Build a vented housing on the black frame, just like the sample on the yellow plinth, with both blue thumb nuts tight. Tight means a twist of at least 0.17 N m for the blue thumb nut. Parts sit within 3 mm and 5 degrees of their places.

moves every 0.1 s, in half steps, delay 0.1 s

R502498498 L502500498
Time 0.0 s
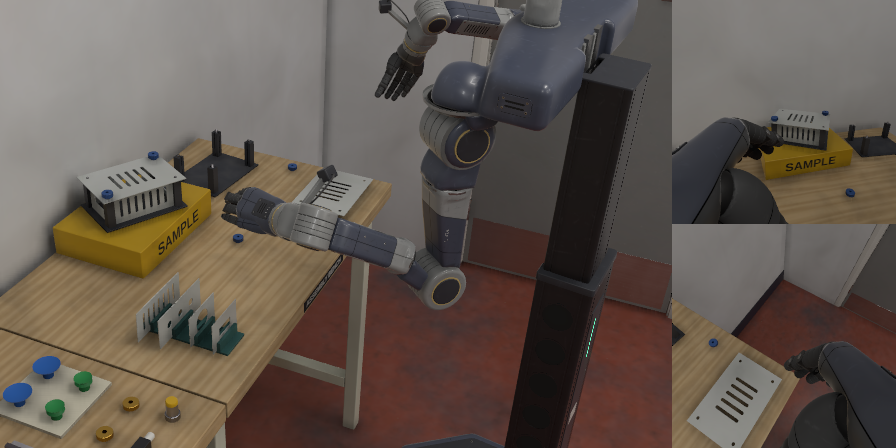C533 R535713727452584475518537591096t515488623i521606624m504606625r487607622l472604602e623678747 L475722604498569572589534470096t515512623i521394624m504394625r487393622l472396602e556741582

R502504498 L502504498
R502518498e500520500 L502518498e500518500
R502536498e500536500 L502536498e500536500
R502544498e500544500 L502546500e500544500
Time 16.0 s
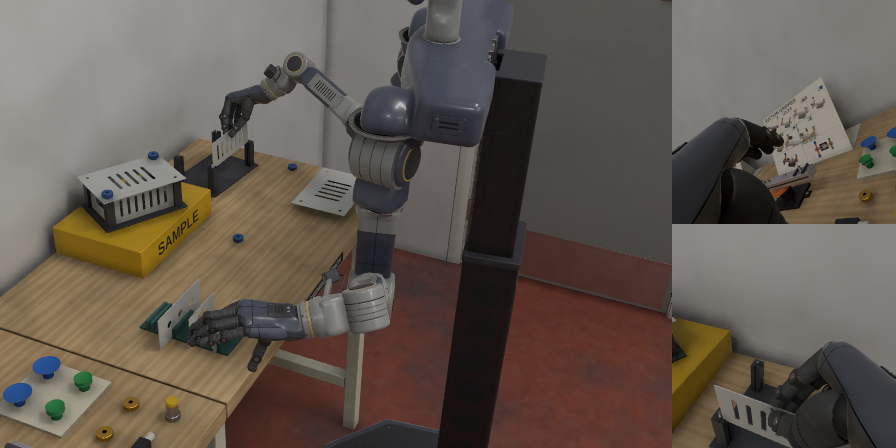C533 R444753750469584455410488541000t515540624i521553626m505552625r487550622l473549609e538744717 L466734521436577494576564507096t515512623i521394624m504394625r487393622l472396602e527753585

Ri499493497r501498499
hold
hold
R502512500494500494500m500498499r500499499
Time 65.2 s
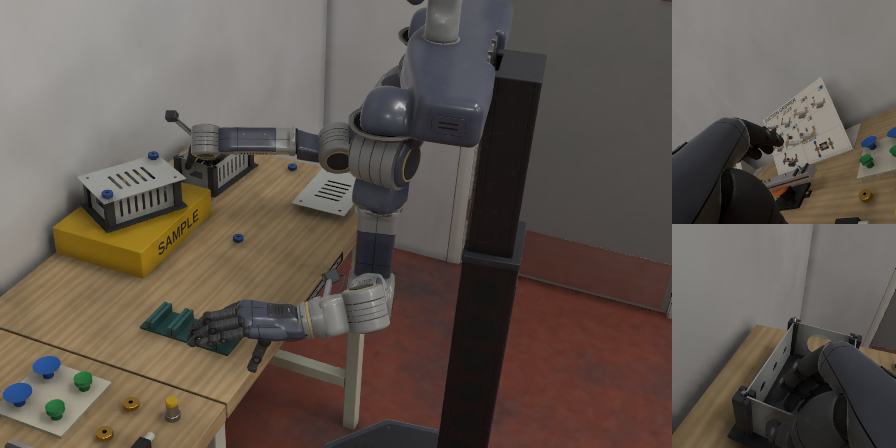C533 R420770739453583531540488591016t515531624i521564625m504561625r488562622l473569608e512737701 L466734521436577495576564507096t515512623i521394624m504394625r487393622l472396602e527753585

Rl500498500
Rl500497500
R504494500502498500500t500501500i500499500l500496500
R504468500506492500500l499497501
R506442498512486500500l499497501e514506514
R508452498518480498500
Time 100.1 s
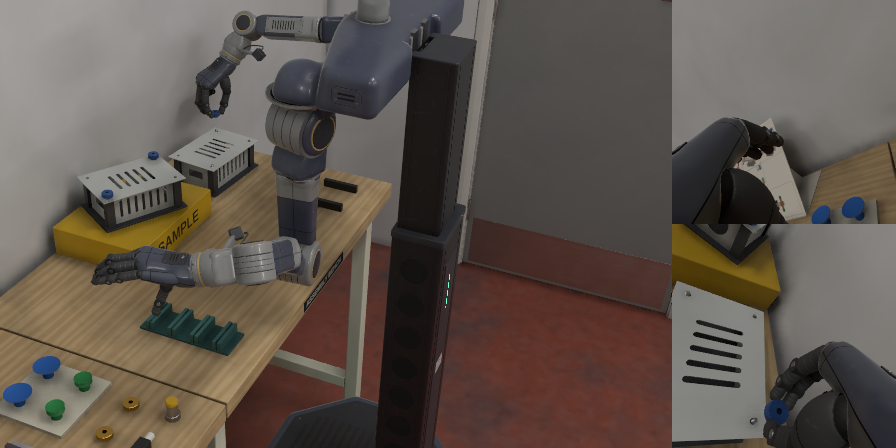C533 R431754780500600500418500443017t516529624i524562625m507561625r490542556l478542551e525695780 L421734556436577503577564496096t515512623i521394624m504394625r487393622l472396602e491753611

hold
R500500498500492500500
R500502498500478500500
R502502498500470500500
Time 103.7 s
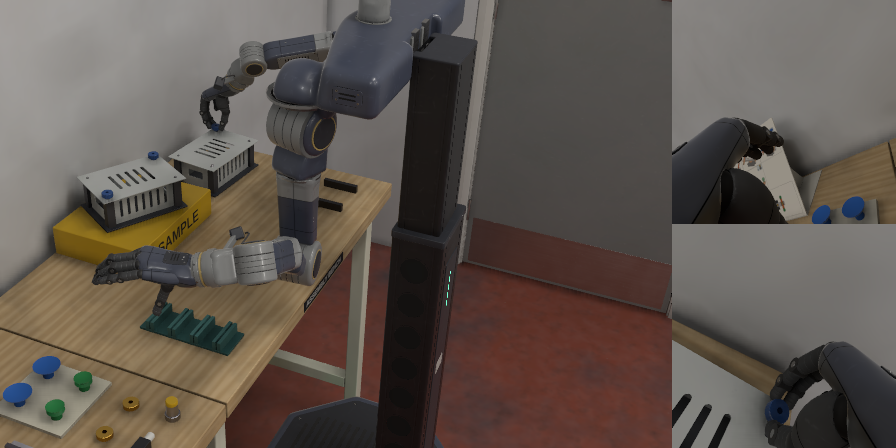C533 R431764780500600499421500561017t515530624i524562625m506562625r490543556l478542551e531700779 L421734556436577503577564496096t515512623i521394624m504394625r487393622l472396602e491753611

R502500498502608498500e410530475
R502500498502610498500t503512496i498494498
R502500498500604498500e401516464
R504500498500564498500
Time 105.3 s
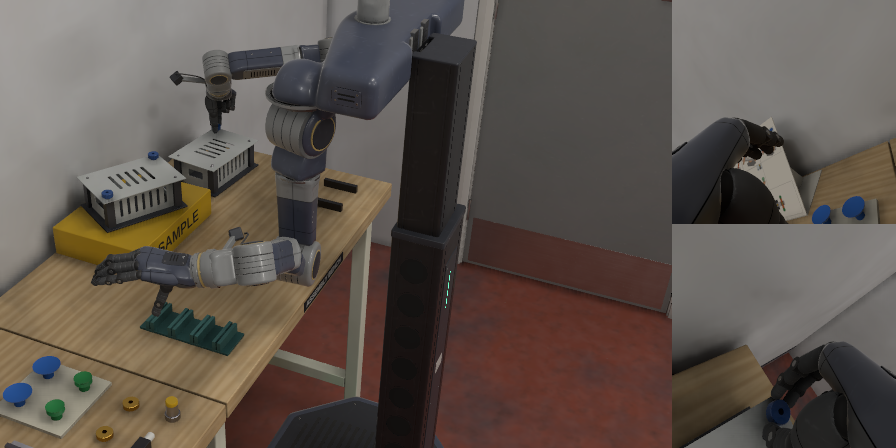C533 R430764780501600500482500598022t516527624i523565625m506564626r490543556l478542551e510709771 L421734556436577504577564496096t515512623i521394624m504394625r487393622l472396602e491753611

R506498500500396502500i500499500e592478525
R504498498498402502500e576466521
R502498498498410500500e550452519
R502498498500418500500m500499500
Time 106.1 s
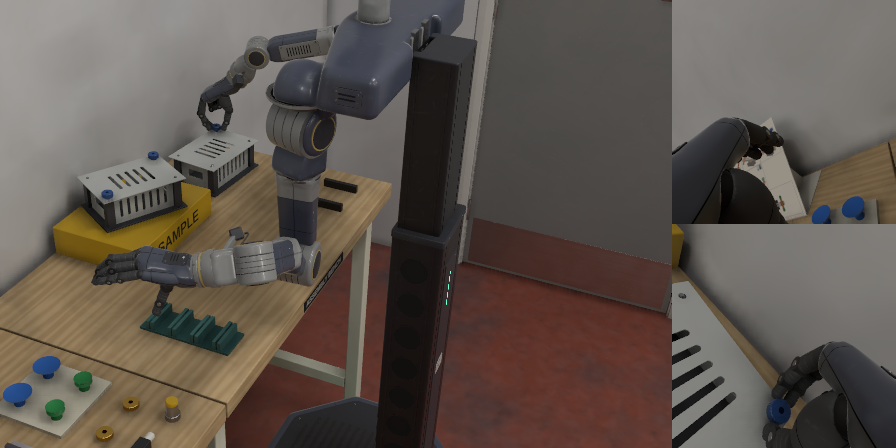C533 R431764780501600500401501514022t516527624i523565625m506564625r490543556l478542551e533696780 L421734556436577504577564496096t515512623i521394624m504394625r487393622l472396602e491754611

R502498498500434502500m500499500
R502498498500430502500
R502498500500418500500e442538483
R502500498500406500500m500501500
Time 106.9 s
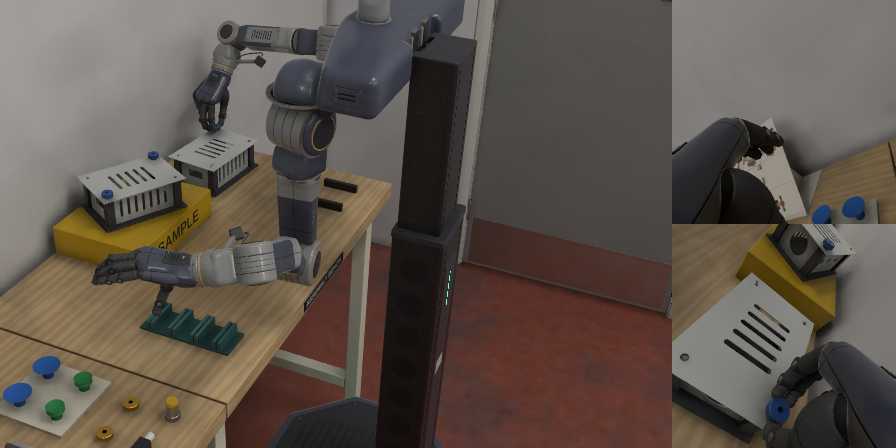C533 R431764780500600500452500412022t516527624i523565625m506564625r490543556l478542551e508702774 L421734556436577503577564496096t515512623i521394624m504394625r487393622l472396602e491753611

R504498502502512498500t500513497i500497499m500493498r500499504l500499504
R506500502502556498500t501516495i499494498m500493497r500500497l500501498e572516523
R506500500502584500500t501514496m500493497r500500497
R504498498500592502500t502514496i499494499m500492497r500500497l501501498
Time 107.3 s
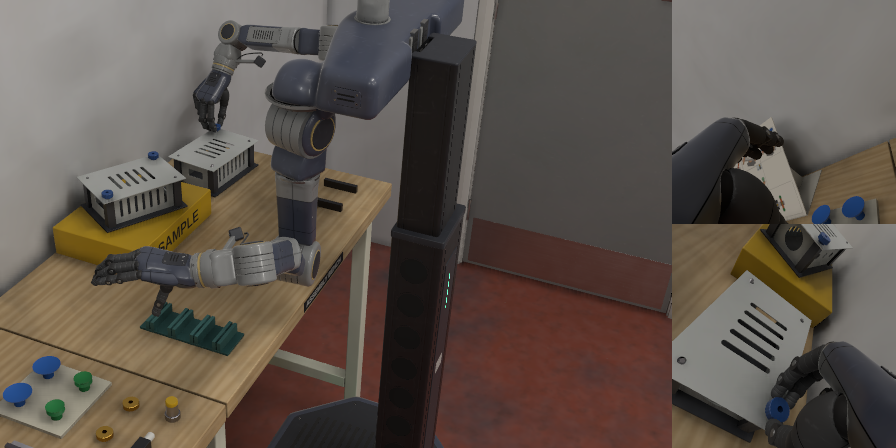C533 R431764781501600500442501419017t515532623i523564625m506563625r490541562l479540556e510702774 L421734556436577504577564496096t515512623i521394624m504394625r487393622l472396602e491753611

R502498498500594502500t502513496r500500497l501501498e592512509
R502498498500590500500l500501498
R502498496500582500500i499494498r500501497l500500498
R502500496500578500500t502512497l500500498e536508497
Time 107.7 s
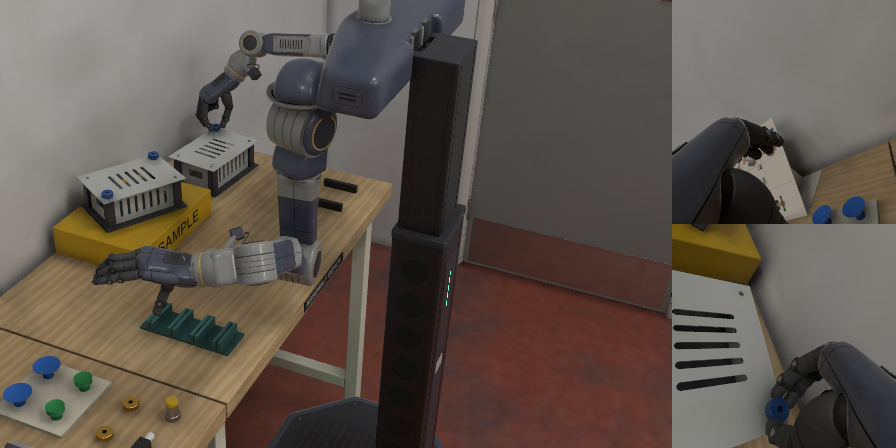C533 R431764780501600500403501474017t515532624i523564625m506563625r490540559l479541553e530705777 L421734556436577503576564496096t515512623i521394624m504394625r487393622l472396602e491753611

R502500496500576502500t502511497i499495498l500501498e522540484
R500498494502576502500r500501499e505570468
R500498496502580500500e485580458
R500498496500588500500i500496499m499493497r499501499
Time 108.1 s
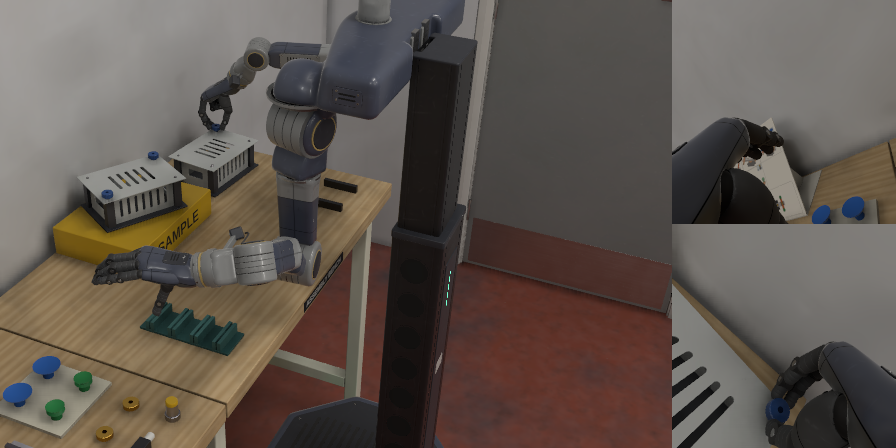C533 R431764780500600500405500531017t515531624i523564625m506563625r490542557l478542551e535713774 L421734557436577503577564496096t515512623i521394624m504394625r487393622l472396602e491753611

R500498498502596500500
R500498498502604500500
R498498498502608500500e408510477
R498500498502608498500t503513496i499494499m500492497r500501499e398492482
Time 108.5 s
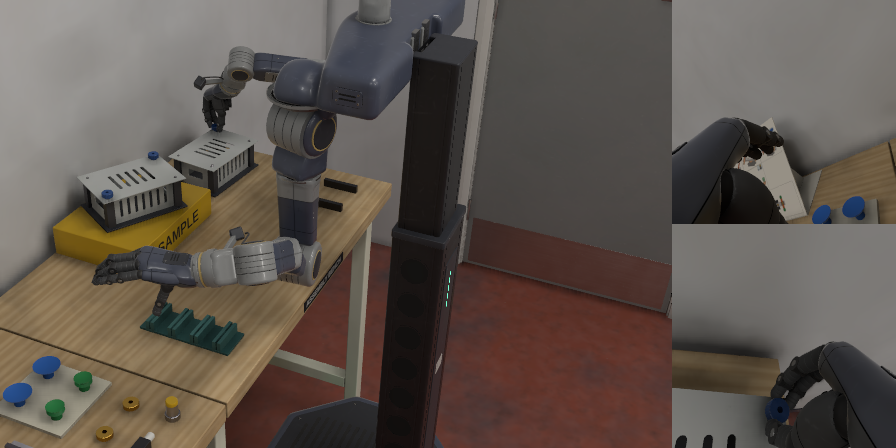C533 R431764780499600499452501588017t515531624i524564625m505562625r490542556l478542551e525724766 L421734556436577503577564496096t515512623i521394624m504394625r487393622l472396602e491754611

R500498500502600498500t502510497i499496499m500494498r500501500e400482480
R500498500502562498500t501504499i500499499m500498499r500500499
R500498500502512500500t500499500i500501500m500501500r500499500
R502498500500456500500t501498500i500503500m500502500
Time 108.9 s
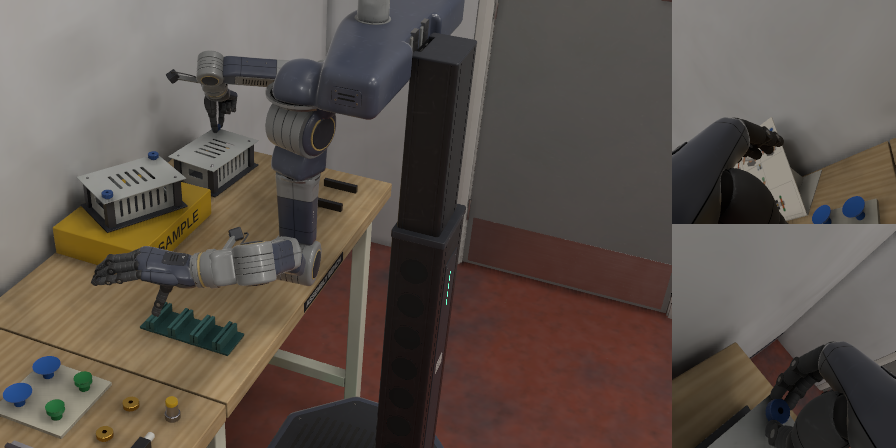C533 R431764780500600500506500600018t514530624i524563624m505563625r490543556l478542551e507722762 L421734556436577503577564496096t515512623i521394624m504394625r487393622l472396602e491753611

R504498500500414500500t501499500e578502527
R504498500500396500500
R504500500500392500500i500499500e590488525
R502500498500398500500
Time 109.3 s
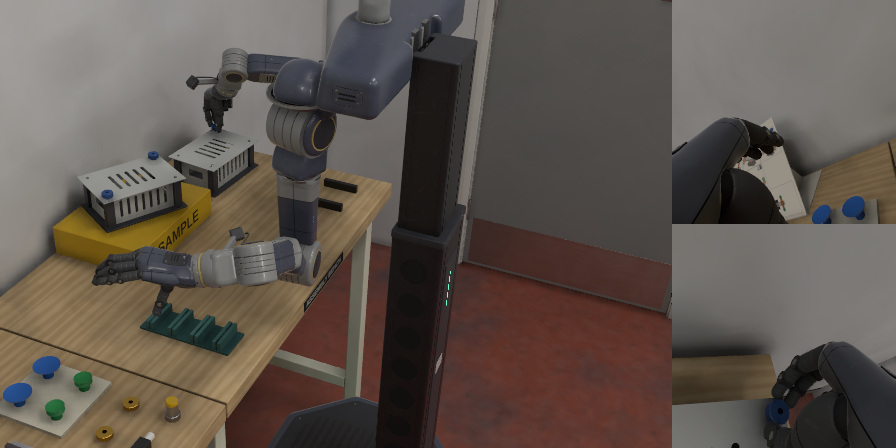C533 R431764780500600500446500584022t515528624i524566625m505564625r490542556l478542551e521722767 L421734556436577504576564496096t515512623i521394624m504394625r487393622l472396602e491753611

R502498498500404500500
R502498500498408500500i500499500
R504500500498416500500e520464522
R502498500500420502500
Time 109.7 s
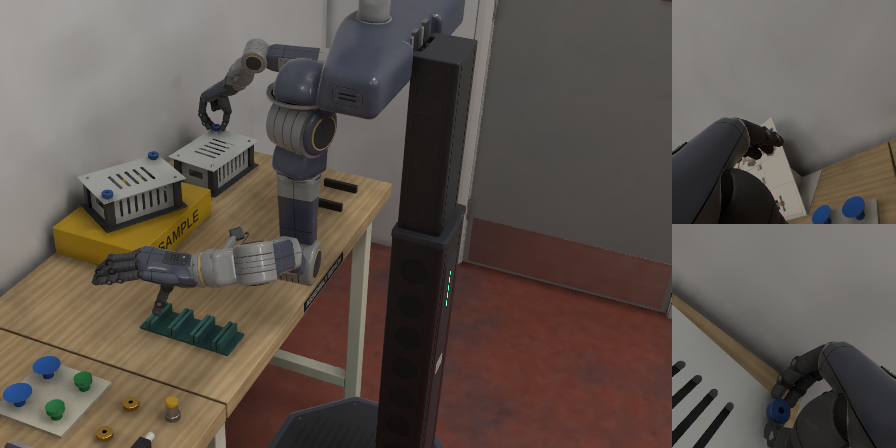C533 R431764780501600500404501528021t515529624i524565625m505565625r490542556l478542551e534717771 L421734556436577503577564496096t515512623i521394624m504394625r487393622l472396602e491753611

R502498502500420502500e486472514
R502498502498420500500
R502498500498418500500
R502498498500410500500
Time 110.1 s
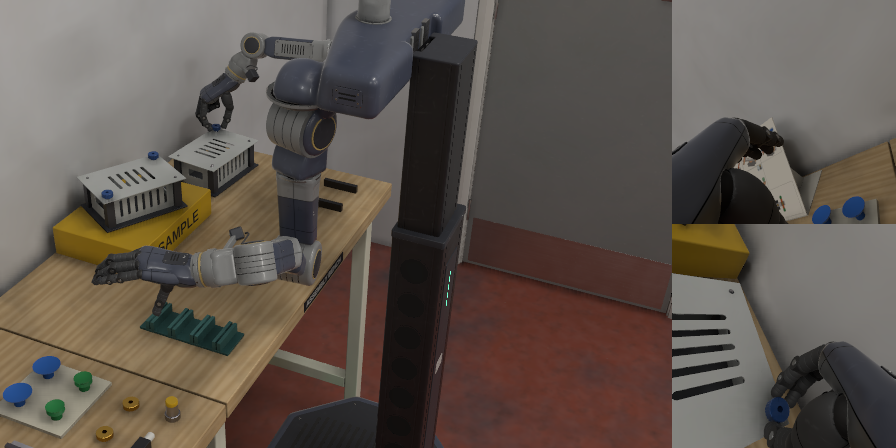C533 R431764780501600500403501475021t515529624i524566625m505565625r490542556l478542551e531711775 L421734556436577503576564496096t515512623i521394624m504394625r487393622l472396602e491753611

R502498500500404502500i500498500
R500498500500406502500e394464494
R500498498500410500500i500497499
R502496498500438500500
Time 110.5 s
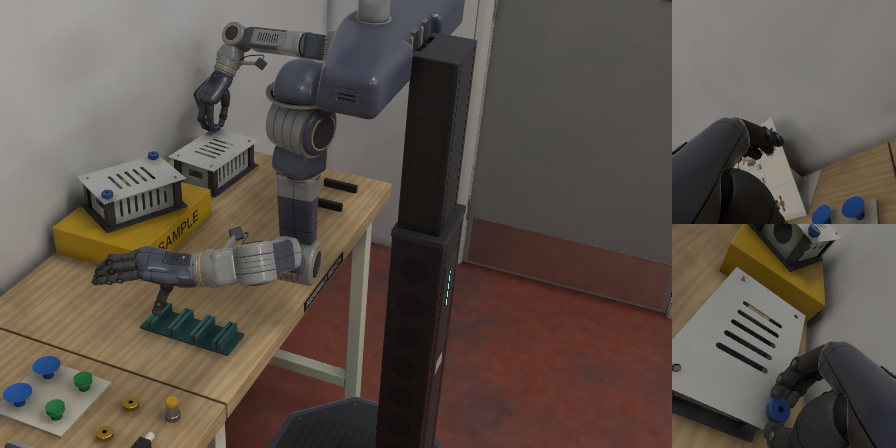C533 R431764781500600500449500414021t515529624i524565625m505565625r490542556l478542551e513706774 L421734556436577503577564496096t515512623i521394624m504394625r487393622l472396602e491753611

R502498498500474500500
hold
hold
Rt500501500
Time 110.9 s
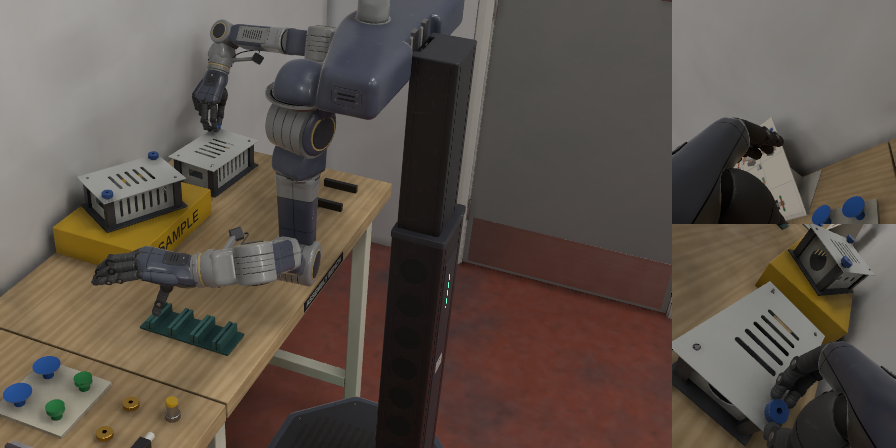C533 R431764780500600500467500406021t515528624i524564624m505564625r490542556l478542551e502702771 L421734556436577503577564496096t515512623i521394624m504394625r487393622l472396602e491753611

hold
Ri500502501m501500500r500498510l501497509
R504498500500502500500t500505499i499500500m501498499r500498509l501497508
R504500500500514500500t501508498i499498500m501497499r500500504l501499504
R504500500500548500500m500497499r500501497l500500498e564520519
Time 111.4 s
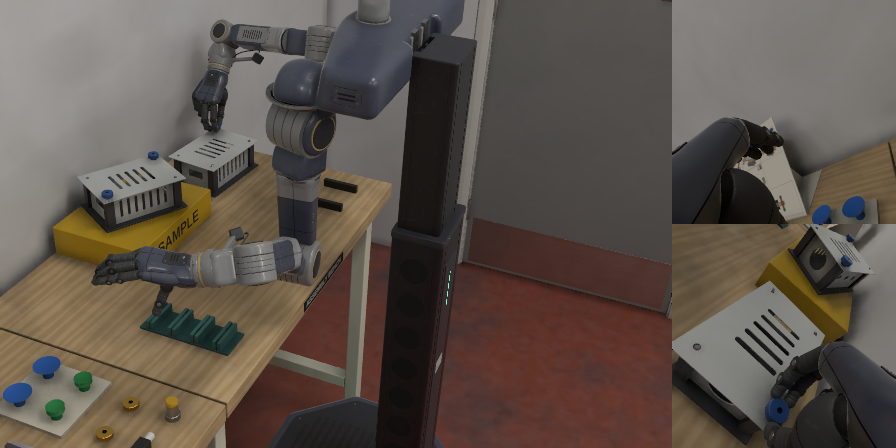C533 R431764780500600500466500406021t515529624i524565625m506564625r490540563l479539557e502702771 L421734556436577503577564496096t515512623i521394624m504394625r487393622l472396602e491753611

R504500498502580500500t501508498i500497499m500496499r500500497l501500497
R506498498502594500500t501509498i499495499m500495499r500500497l501500498
R504498498500598502500t502511497m500494498r500501497l501501498e598528504
R502500498500596502500t503511497i499494498m499492497r500501497l500500498
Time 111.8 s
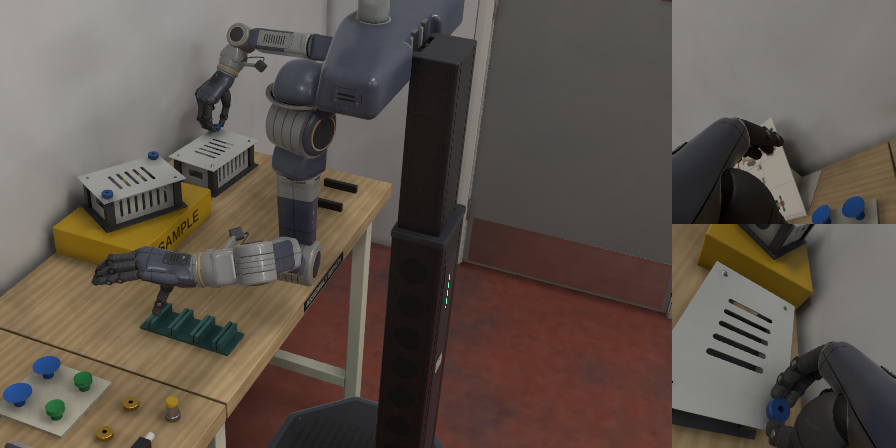C533 R431764781501600501424501435018t514532623i524565625m506564625r490540561l479539555e520708774 L421734556436577504577564496096t515512623i521394624m504394625r487393622l472396602e491753611

R502500496500590502500t503513496i499492497m499491496r500501497l500500498e556518495
R502500494500586500500i499492498l500501498e536544477
R502500496500586500500i499493498m500492497r500501498e513570460
R500498496500586500500l500501499
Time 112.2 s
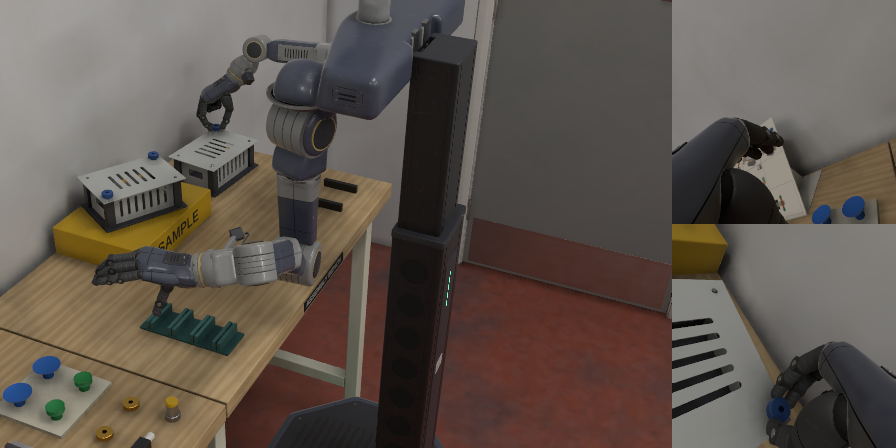C533 R431764780501600500400501490016t514532623i524564625m506563625r490541558l479540553e534714773 L421734556436577503577564496096t515512623i521394624m504394625r487393622l472396602e491753611

R500498498502590500500r500501499l500501499
R500498498502594500500
R500498498502600500500
R500498498502606500500
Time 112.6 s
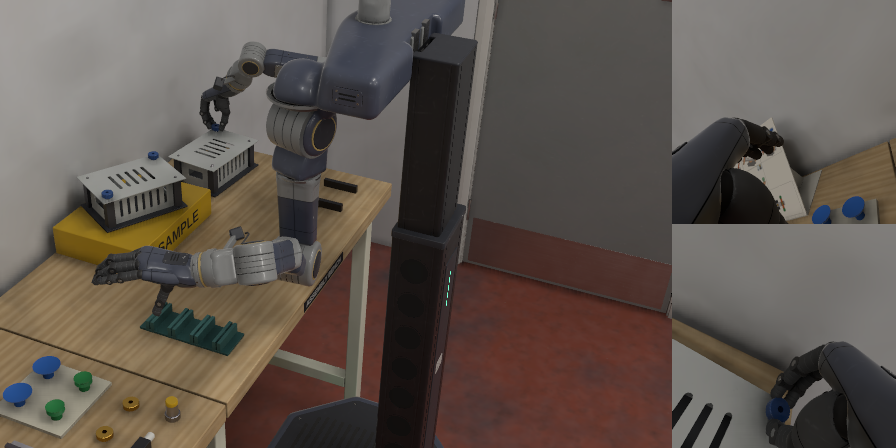C533 R431764780500600499421501562016t514532624i524564625m506563625r490542556l478541551e530725766 L421734556436577503577564496096t515512623i521394624m504394625r487393622l472396602e491753611

R500498498502608498500e406504477
R500498500502608498500
R500498500502584498500t502507498i499497499m500496499
R502498498502538498500t500501500i500501500m500501500
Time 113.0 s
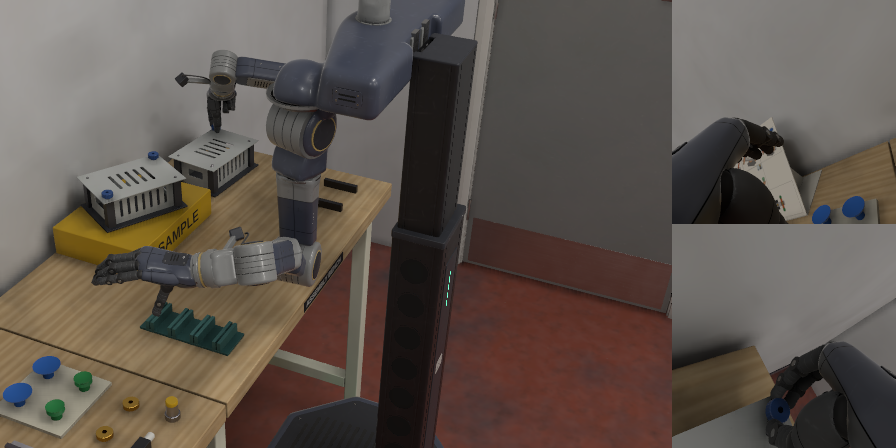C533 R431764780499600499490501600017t514531624i524563624m506563625r490543556l478542551e511727760 L421734556436577503577564496096t515512623i521394624m504394625r487393622l472396602e491754611

R502498500500484498500t500499500i500502500m500502500e512496508
R504498500500432500500
R504498500500402500500e588508523
R504500500500392500500
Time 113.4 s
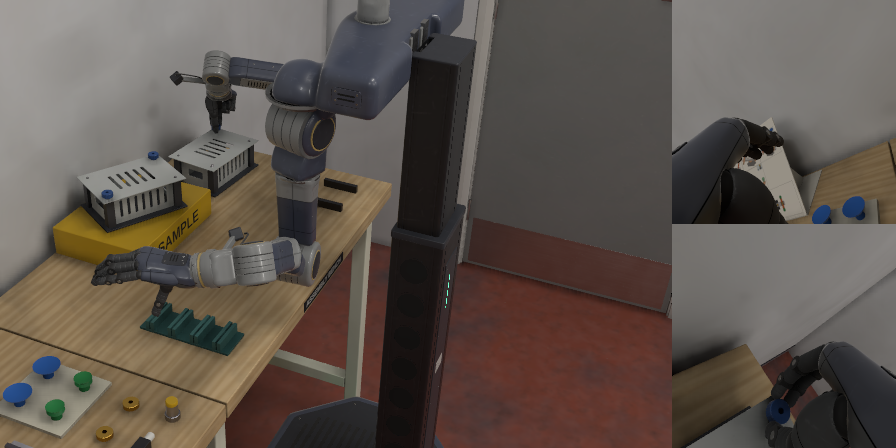C533 R431764780500600500492500600020t514529624i524565625m506565625r490543556l478542551e513727760 L421734556436577504577564496096t515512623i521394624m504394625r487393622l472396602e491753611

R504500500500394500500i500499500e582490523
R502500498500398500500
R502500498500402500500
R502498500498408500500
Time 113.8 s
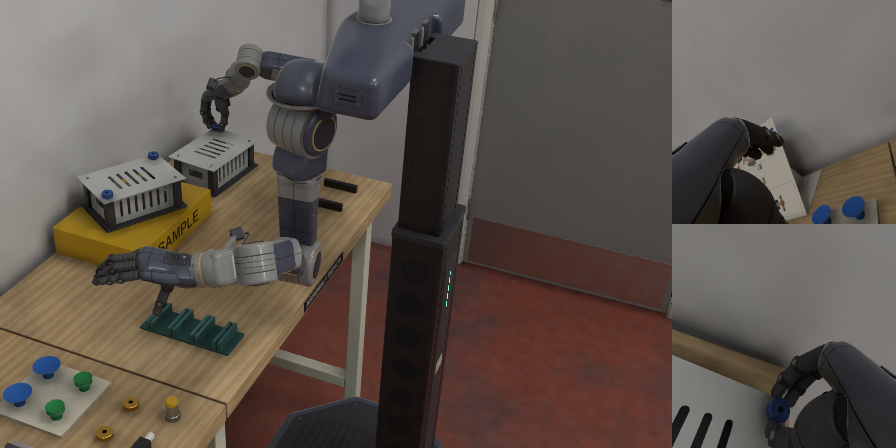C533 R431764780501600500424500565021t514530624i524565625m506565625r490543556l478542551e531725766 L421734556436577504576564496096t515512623i521394624m504394625r487393622l472396602e491754611

R504498500498412500500
R502498502498414502500i500498500
R502498500498414502500
R502498498498410500500
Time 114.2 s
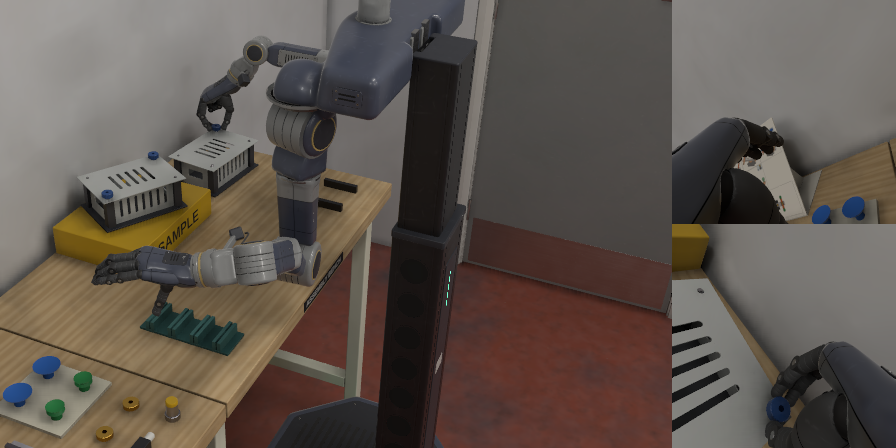C533 R431764780501600500400501493021t514530624i524566625m506565625r490543556l478542551e533719770 L421734556436577503577564496096t515512623i521394624m504394625r487393622l472396602e491754611

R502498500500404500500e426462513
R500498500500400502500m500499499
R500498500500404502500i500497499m500498499
R502498498500410500500t501498501i500499500m500501500r500498507l500498506
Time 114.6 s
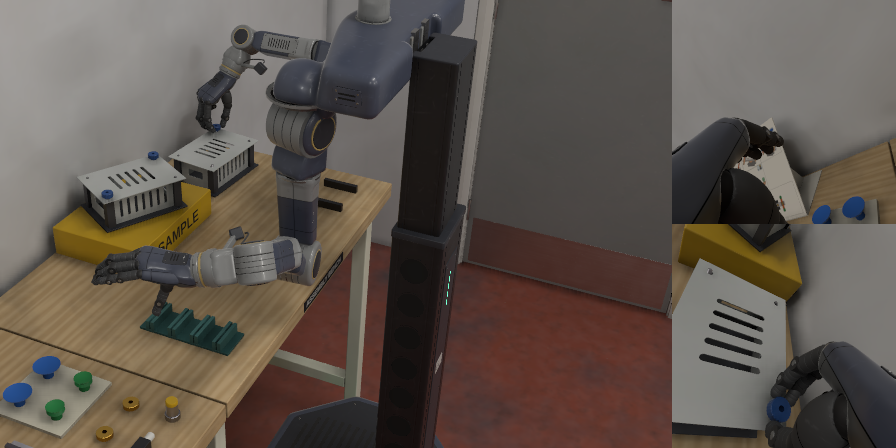C533 R431764781501600500423501436020t514530624i524565625m506566625r490543556l478542551e518711772 L421734556436577503577564496096t515512623i521394624m504394625r487393622l472396602e491753611

R502496498500442500500t501504499i499498500m500499500r500498509l501498508
R502496498500482500500t502510497i499496499m500496499r500499505l501499505
R504500500502530500500t501515495i499494498m500494498r500501498l500501498e538512513
R504500500502570500500t501510497i499496499m500496499r500500497l500500497
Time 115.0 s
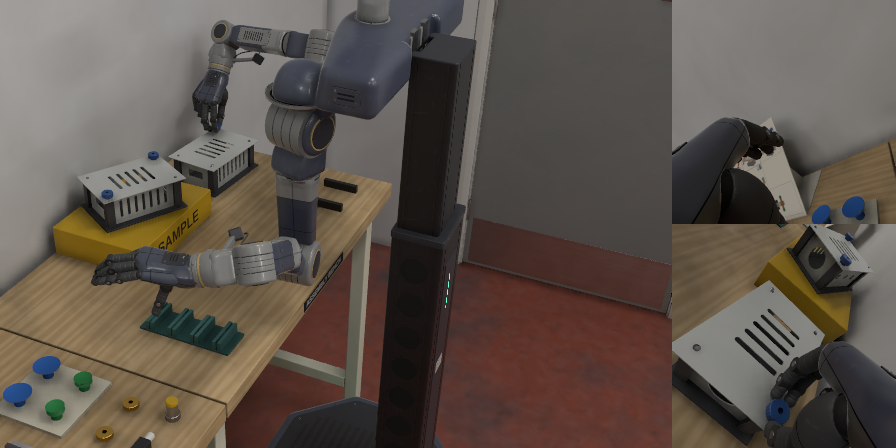C533 R431764780500600500466500406019t515530624i524564625m506564624r490540564l479539558e502705770 L421734556436577504577564496096t515512623i521394624m504394625r487393622l472396602e491753611

R506498498500592500500t501509498i499495499r500500497l500500498
R504498498500600500500t502510498i499494499m500495499r499500497l500501498
R502500498500602500500t503513497i499493498m500493498l501501498e588534495
R502500496500598502500t503514496m500493497r500501497l500501498e566540481
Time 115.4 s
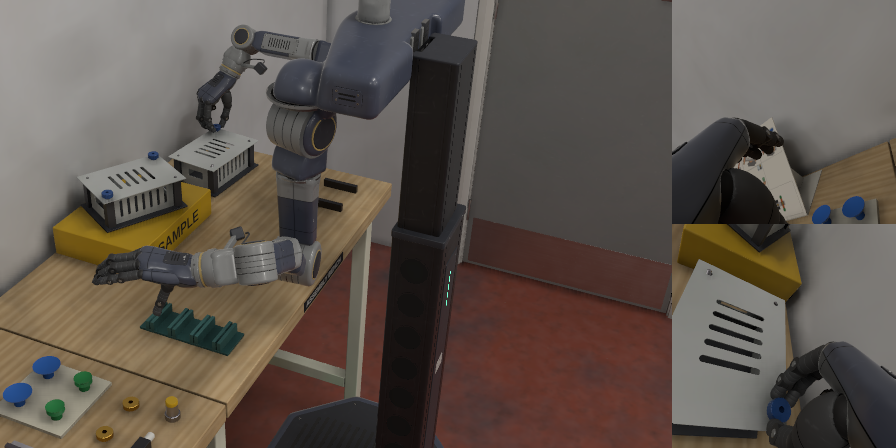C533 R431764780501600500417501444017t514532623i524563625m506564625r490541560l478540554e523714772 L421734556436577503576564496096t515512623i521394624m504394625r487393622l472396602e491753611

R502500496500594502500r500501498l500501498e537562461
R502500498500592500500t503512496
R500498498502592500500m500494498r500501499e499542468
R500498498502594500500r500501499l500500499
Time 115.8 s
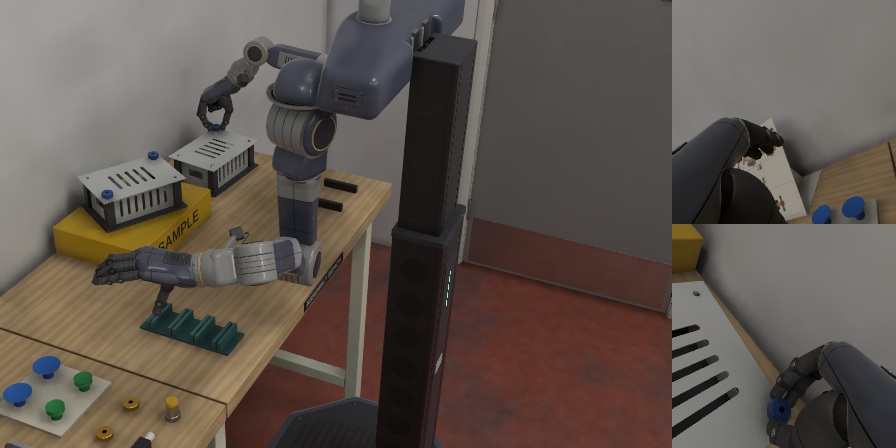C533 R431764780501600499401501513016t514532624i524563625m506564624r490542557l478542552e533724767 L421734556436577503577564496096t515512623i521394624m504394625r487393622l472396602e491754611

R500498498502600500500
R500498498502604500500t503513496
R500498500502608500500e422504483
R500498500502610498500
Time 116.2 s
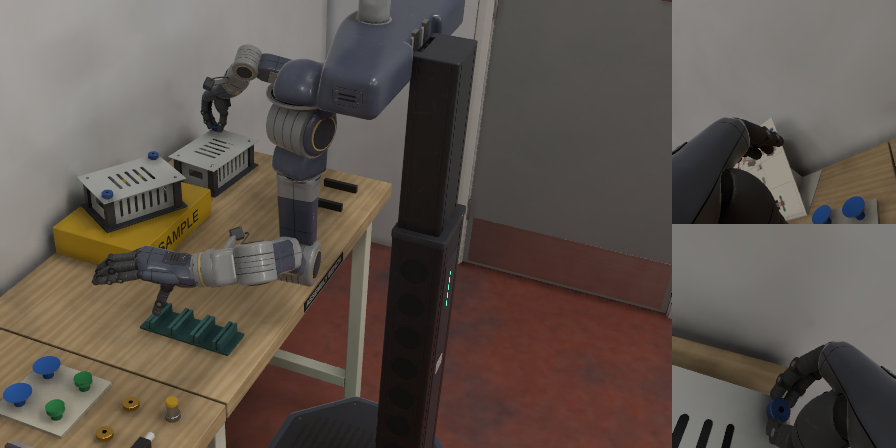C533 R431764780500600499436501577016t515532624i524563625m506564624r490543556l478542551e525731760 L421734556436577503577564496096t515512623i521394624m504394625r487393622l472396602e491753611

R500498500502608498500t503512497
R500498500502578498500t501506498i499497499m500497499
R502498500502534498500t499500500i500501500m500501500
R504498500500480500500t500499500i500502500m500502500e518498510
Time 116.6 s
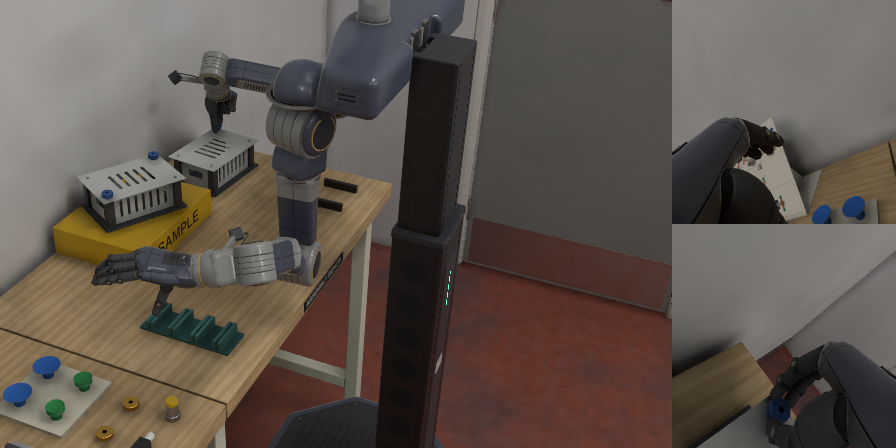C533 R431764780500600500504500600017t515532624i524563625m506564624r490543556l478542551e507729756 L421734556436577503577564496096t515512623i521394624m504394625r487393622l472396602e491753611

R504498500500428500500t500499500
R504498500500400500500e588512521
R504500500500392500500
R504500500500392500500e578496519
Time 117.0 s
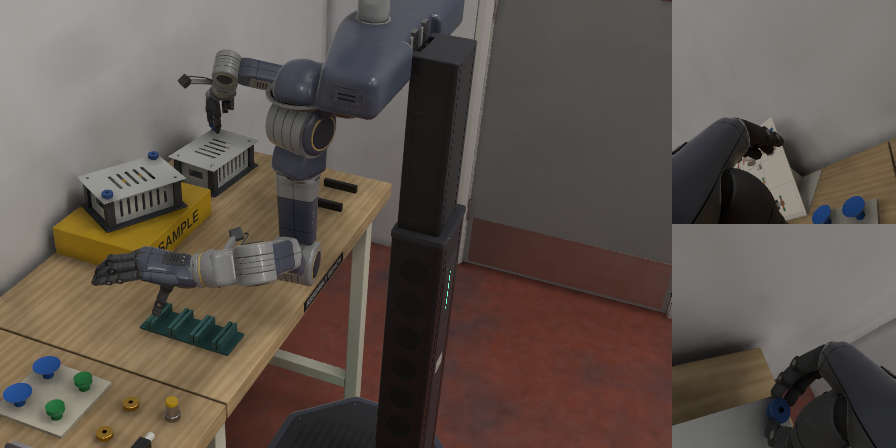C533 R431764780500600500462501593021t515530624i524565625m506566625r490543556l478542551e518730759 L421734556436577504577564496096t515512623i521394624m504394625r487393622l472396602e491753611

R502500500500396500500
R502498500500400502500
R502498500498406502500
R502498502498408500500e503460532
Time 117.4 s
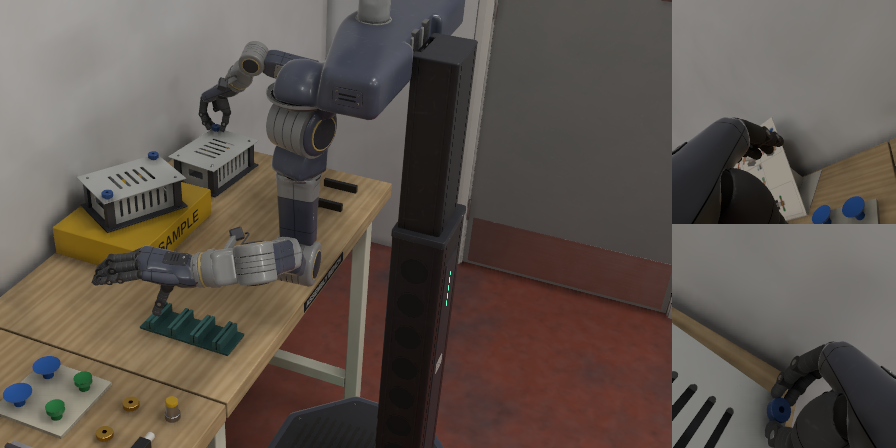C533 R431764780501600500407501538021t514530624i524566625m506566625r490543556l478542551e532728763 L421734556436577504577564496096t515512623i521394624m504394625r487393622l472396602e491753611

R502498502500410502500
R502498500500410502500
R502498500498404500500
R500498500498398500500
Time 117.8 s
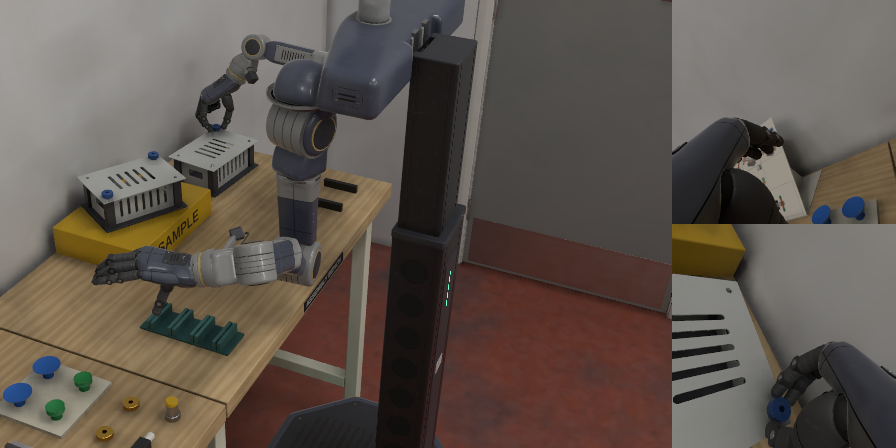C533 R431764780501600501404501470021t514530624i524566625m506566625r490543556l478542551e529720769 L421734556436577503577564496096t515512623i521394624m504394625r487393622l472396602e491754611

R500498500498398502500
R500498500500404502500
R500496498500424502500
R502496498500460500500
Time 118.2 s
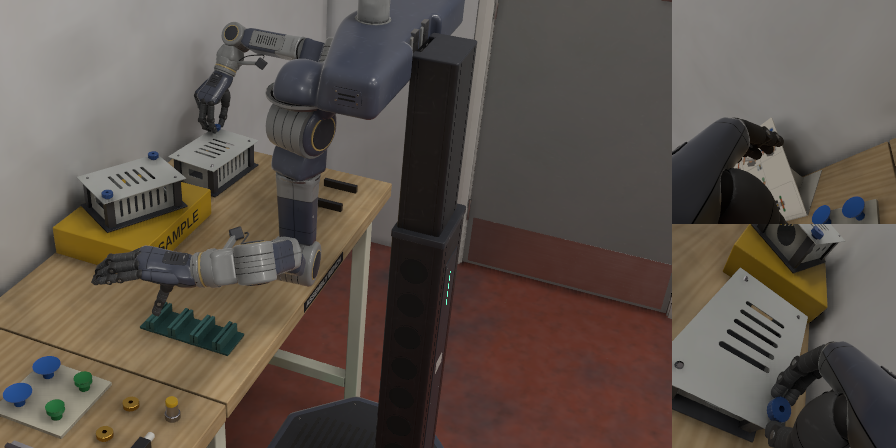C533 R431764781500600500443500418021t514530624i524566625m506566625r490543556l478542551e508710770 L421734556436577503577564496096t515512623i521394624m504394625r487393622l472396602e491754611

Rm500499500
hold
hold
R502500498t501500500i500499500m500501500r500498510l501497509
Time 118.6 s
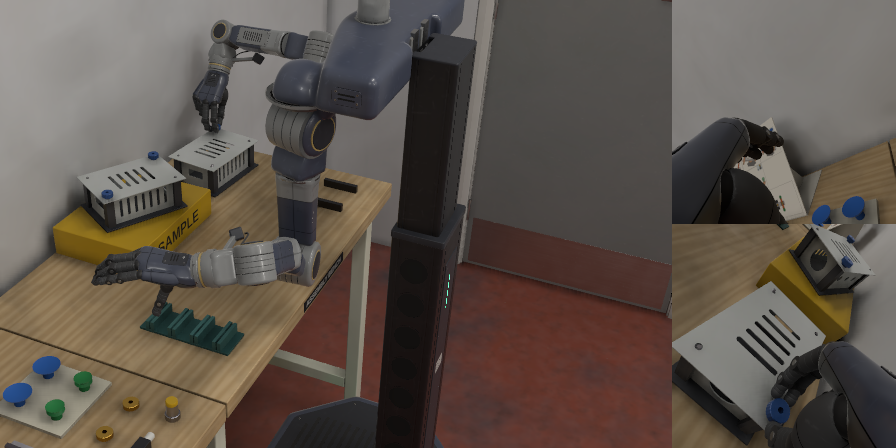C533 R431764780500600500467500406021t514529624i524565625m506566625r490543556l478542551e501706769 L421734556436577504577564496096t515512623i521394624m504394625r487393622l472396602e491754611

R502500498502510500500t501505499i499498500m500498500r500498509l501497508e512500508
R502500498502542500500t502511498i499495499m500495499r500499505l501499504
R504500498500576500500t501513496m500494498r500500497l501501498
R506498498500594500500t502511497i500495498m500496498r500500497
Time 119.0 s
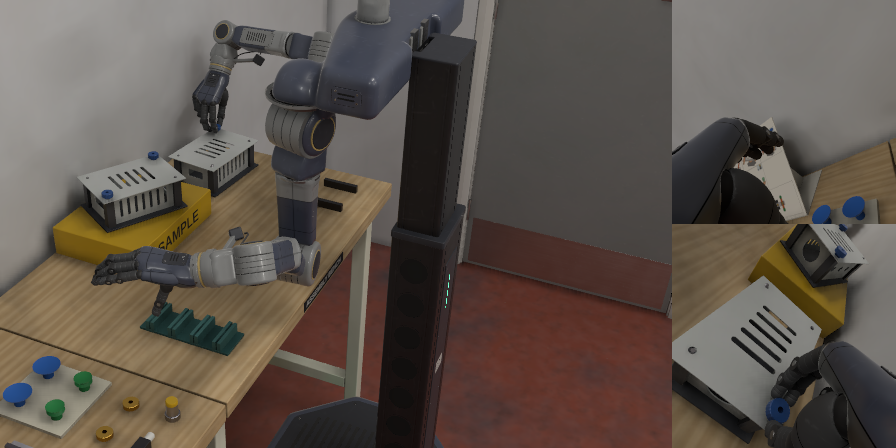C533 R431764780501600501454501411019t515531624i523564625m506565625r490541564l479539558e507708771 L421734556436577503577564496096t515512623i521394624m504394625r487393622l472396602e491753611

R504498498500600500500t502512496i499495498m499495498r500500497l501501498e598548494
R502500496500600502500t503513496i499493498m499493497r500500497l500500498e580546483
R500498494500598502500l500500498e551566459
R500498496500598502500i499492498r500501497l500500498e527568450
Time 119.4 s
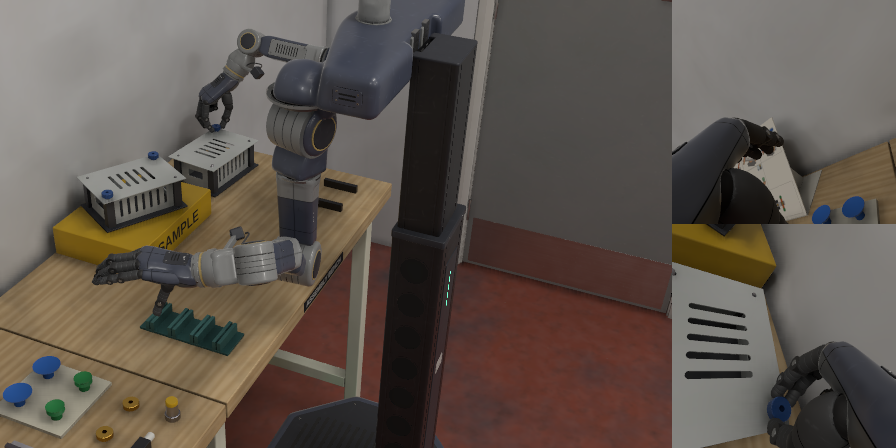C533 R431764780501600500406501465017t514533623i524564625m506565624r490541560l479540555e528719770 L421734556436577503576564496096t515512623i521394624m504394625r487393622l472396602e491753611

R500498498500596500500t504513496m500493498l500501498
R500498498502596500500
R500498498502598500500r499501498l500501499
R500498498502602498500
